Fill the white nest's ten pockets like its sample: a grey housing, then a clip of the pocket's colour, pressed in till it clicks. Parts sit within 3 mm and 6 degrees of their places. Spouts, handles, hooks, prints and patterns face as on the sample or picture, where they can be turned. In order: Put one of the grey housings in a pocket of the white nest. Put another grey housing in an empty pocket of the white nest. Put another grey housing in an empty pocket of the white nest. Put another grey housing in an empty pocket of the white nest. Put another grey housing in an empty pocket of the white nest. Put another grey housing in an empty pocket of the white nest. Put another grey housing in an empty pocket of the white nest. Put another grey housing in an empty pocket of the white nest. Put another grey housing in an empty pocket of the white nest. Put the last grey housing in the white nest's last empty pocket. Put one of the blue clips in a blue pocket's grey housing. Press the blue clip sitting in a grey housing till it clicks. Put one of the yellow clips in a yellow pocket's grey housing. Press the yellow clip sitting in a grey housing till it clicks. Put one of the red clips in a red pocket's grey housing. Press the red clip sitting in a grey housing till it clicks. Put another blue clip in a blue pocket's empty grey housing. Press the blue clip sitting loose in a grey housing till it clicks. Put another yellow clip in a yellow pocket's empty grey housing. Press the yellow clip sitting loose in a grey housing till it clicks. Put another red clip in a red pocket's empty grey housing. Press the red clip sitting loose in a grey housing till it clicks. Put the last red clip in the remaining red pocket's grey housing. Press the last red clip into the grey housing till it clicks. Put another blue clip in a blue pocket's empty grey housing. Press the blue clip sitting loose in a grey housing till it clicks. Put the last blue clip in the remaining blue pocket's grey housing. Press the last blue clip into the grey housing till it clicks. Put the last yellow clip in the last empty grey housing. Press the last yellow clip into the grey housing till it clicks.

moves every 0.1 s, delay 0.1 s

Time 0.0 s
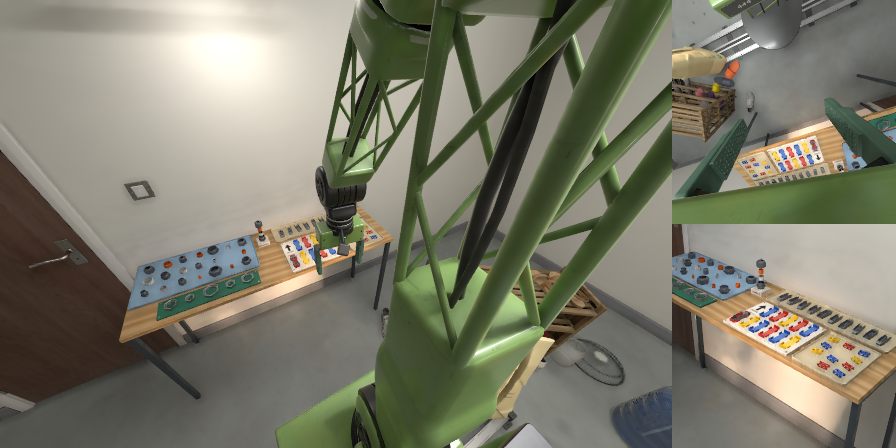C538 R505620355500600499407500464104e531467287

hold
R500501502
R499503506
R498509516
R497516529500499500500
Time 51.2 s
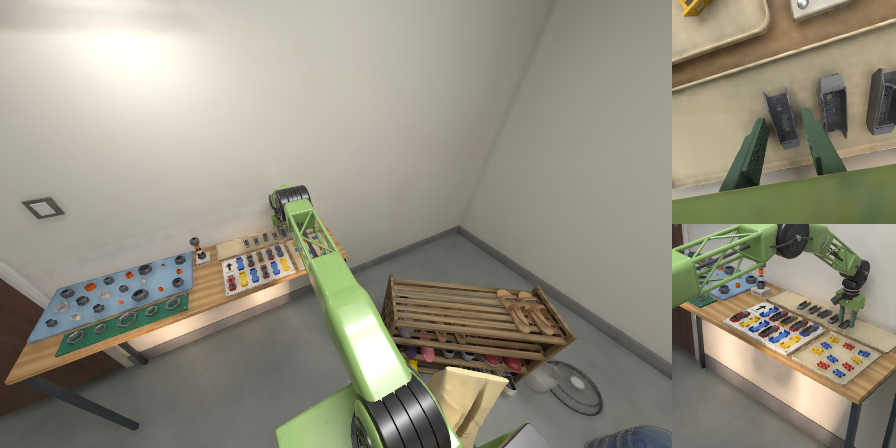C538 R417734524500600500411500455041e461616432

hold
hold
hold
R500500500500500500496
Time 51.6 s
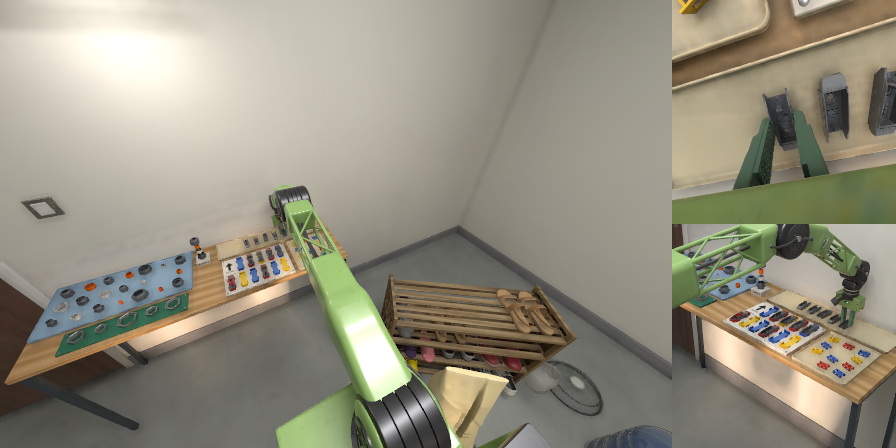C538 R417734524500600500411500455025e461617432

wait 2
R500496500
R500491499
R500480497
R501474492
R504475480
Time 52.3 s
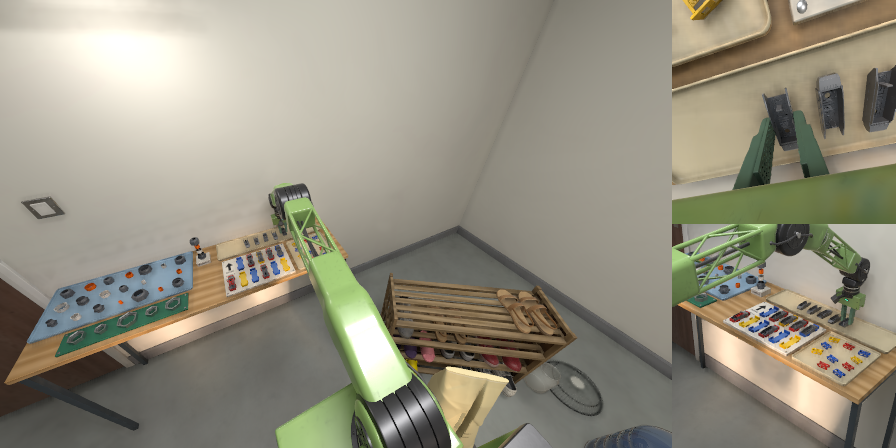C538 R417731523500600500411500455025e461613431

R508484465
R510491453
R511496446
R512499443
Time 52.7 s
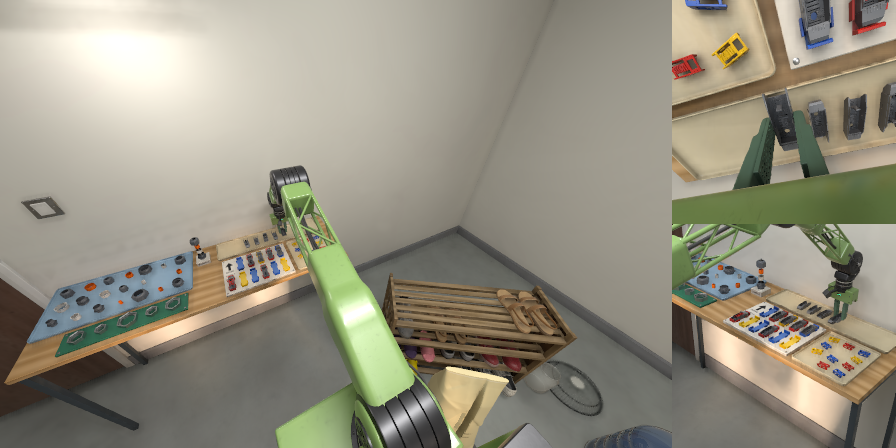C538 R421723507500600501411500455025e461586424

R512500442499499500500
R512500443
R512500443
R512501443
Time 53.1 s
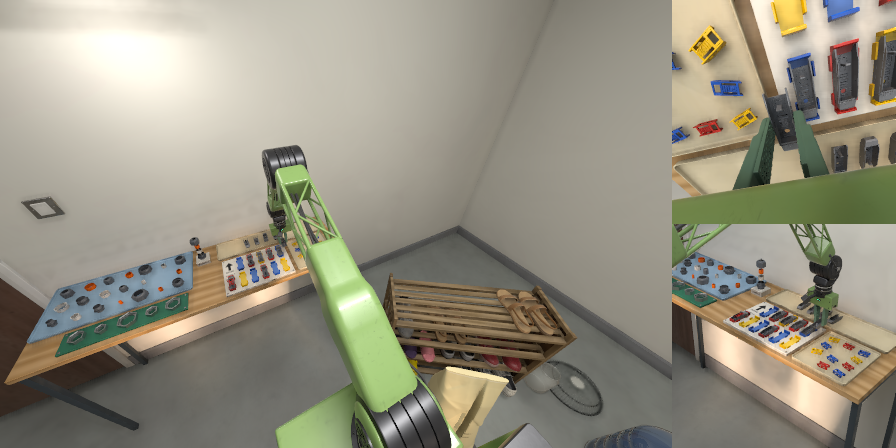C538 R426723483499600501411500454025e461568416

R512501444
R511503450
R509506458
R505508473
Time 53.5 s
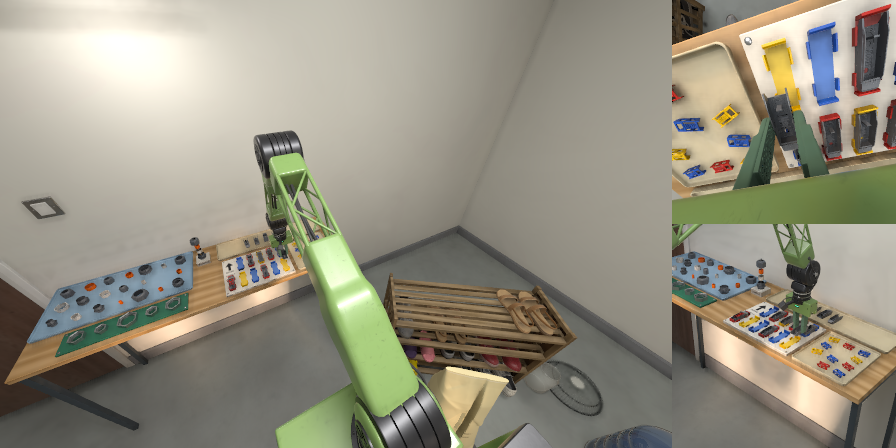C538 R431723463499600501411500454025e459560411

R502509487
R501507496
R500504499
hold
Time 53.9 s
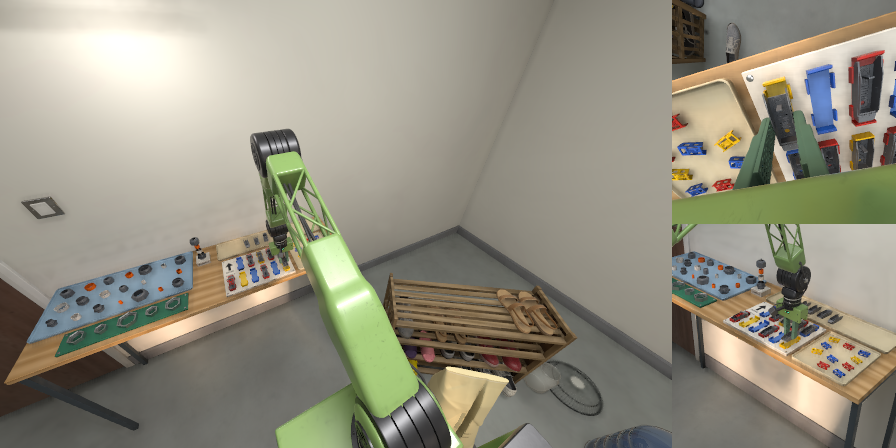C538 R432727455500600500411500454025e458560410

hold
hold
hold
hold
R501503500
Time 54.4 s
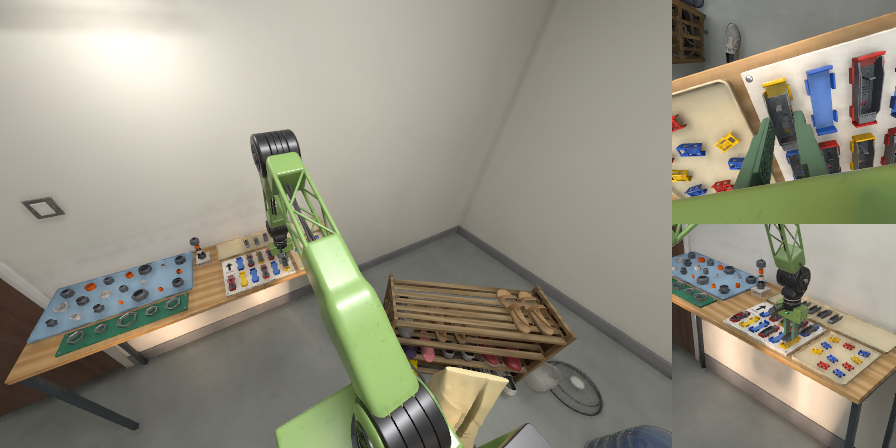C538 R432727455500600500411500454025e458560410

R501506500500499500500
R501509500
R500510500
R500509500
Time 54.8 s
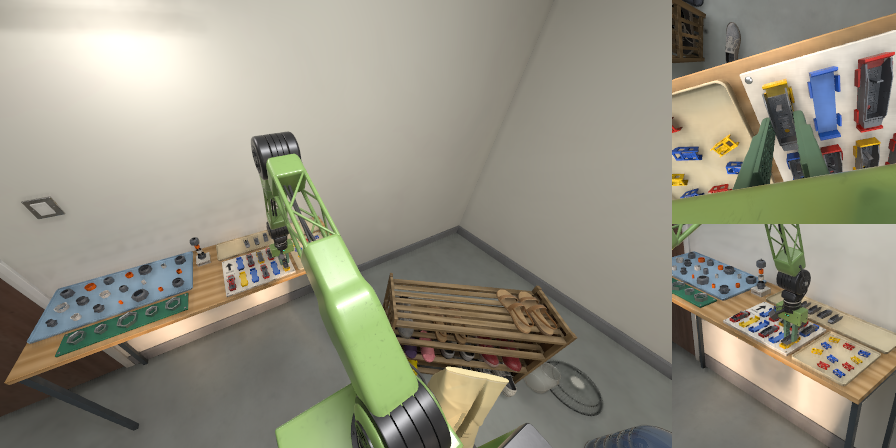C538 R433730455500600500412500453025e458563412

R500507500
R500504500
R500503500500500500511
hold
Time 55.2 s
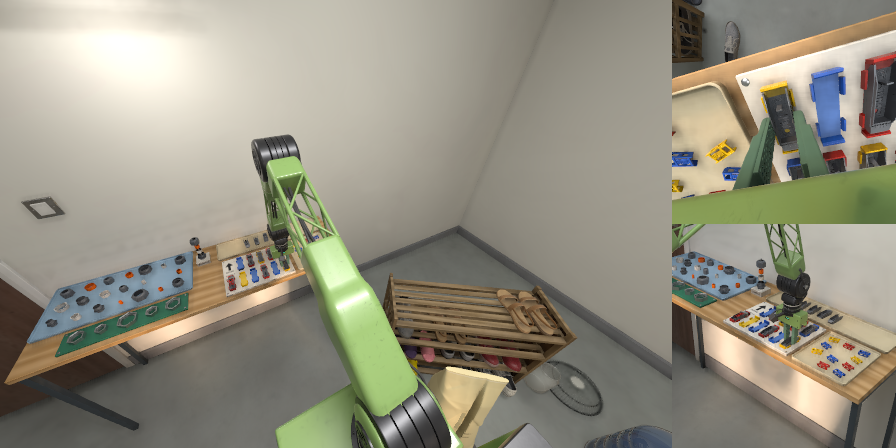C538 R433732455500600500412500453027e457564412

hold
hold
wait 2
R500495500
R500489501
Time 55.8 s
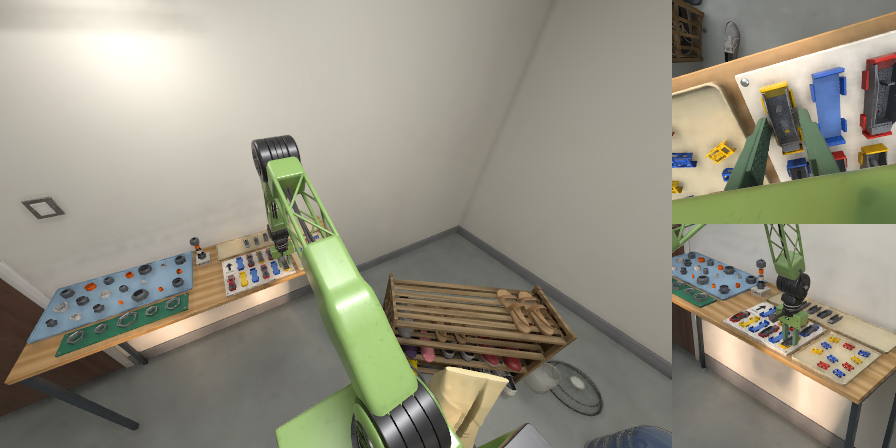C538 R433732455500600500412500453036e457564412

R498481506
R494479513500500500506
R487484528
R481493542
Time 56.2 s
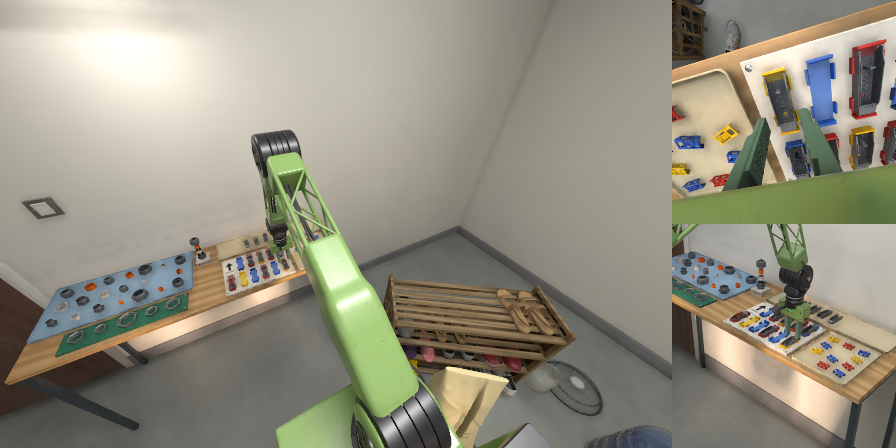C538 R430724462500600500412500453042e458561411

R477500553
R475500557500501500500
R474500558
R474501558
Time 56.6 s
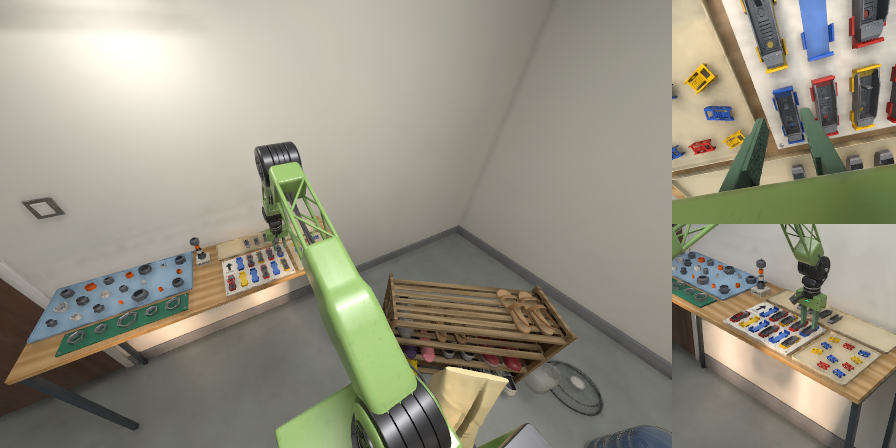C538 R419724485500600499411500454042e457574417

R475501557
R476501556
R477503552
R479505547
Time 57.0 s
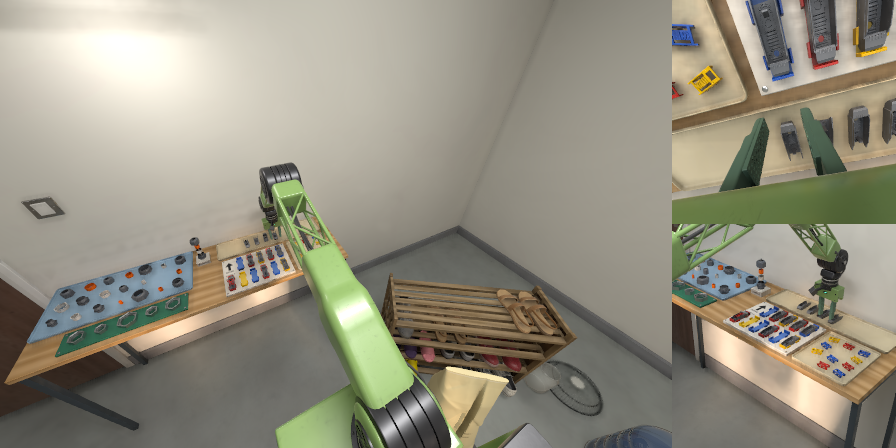C538 R408724508500600499411500454042e454596424

R485507534
R492510520
R497509509
R499506503
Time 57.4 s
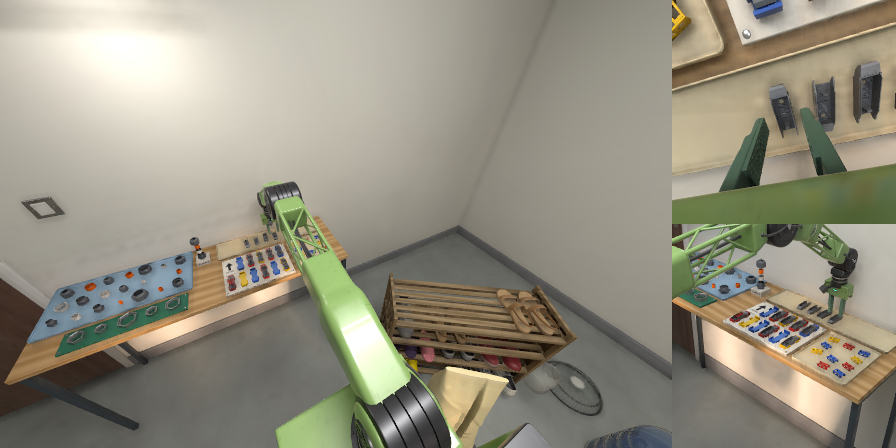C538 R404727517500600500411500454042e453612427

R500503501
hold
hold
R500502500
R500505500
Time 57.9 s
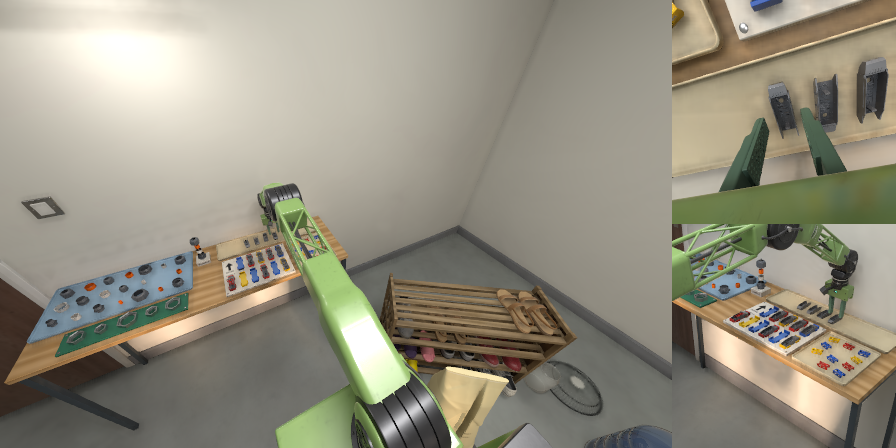C538 R404728518500600500411500454042e453612427

R500512500
R500515500
R500513500
R500508500500501500479
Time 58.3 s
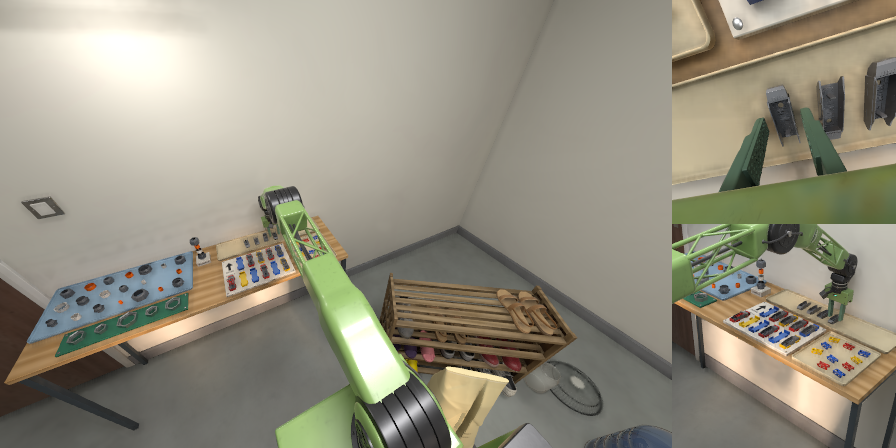C538 R404733518500600500411500454042e453616428

R500504500
R500501501
hold
hold
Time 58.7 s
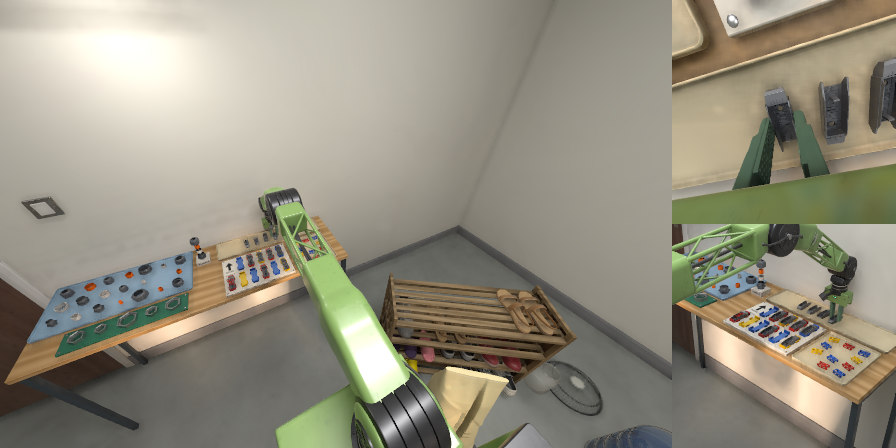C538 R404734518500600500411500455025e453617428

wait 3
R500496500
R500490500500499500500
R499480498500497500500
R499474493500493500500
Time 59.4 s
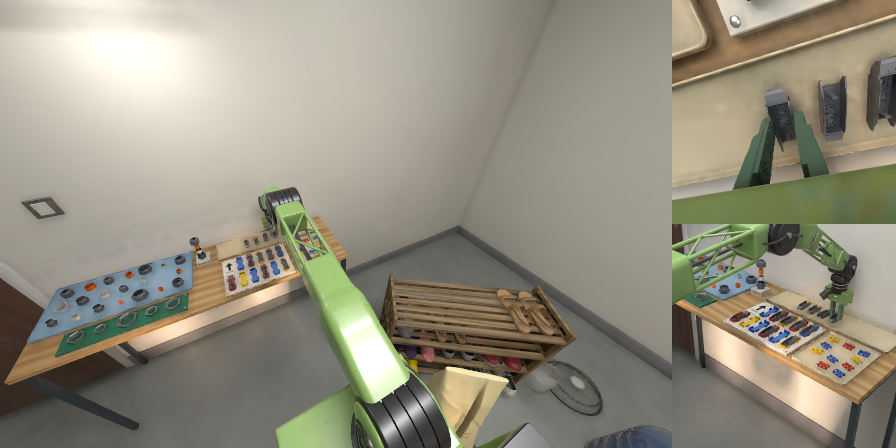C538 R404732518500600500411500454025e453616428

R498476483500482500500
R497483473500470500500
R496492465500461499500
R496497461500458499500
